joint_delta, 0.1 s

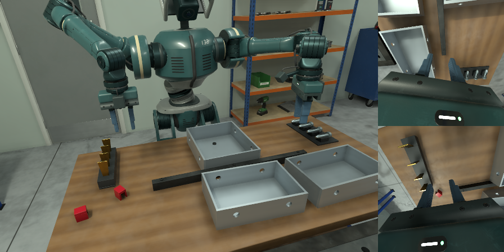R joints -28 133 20 115 -59 63 -144, 399 -305 172, 0 0 -100, 0 100 0, 40. L joints 97 41 -91 81 -85 94 -69, 536 237 174, 0 -1 -100, -95 33 0, 40. Torso joints 349. Base. Camera 1100 -258 489, -87 20 -44, 25 97 -5

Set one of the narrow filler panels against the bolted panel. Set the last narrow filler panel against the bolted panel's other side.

R500500500499500501500500 L499498476425499482555500 B500500500
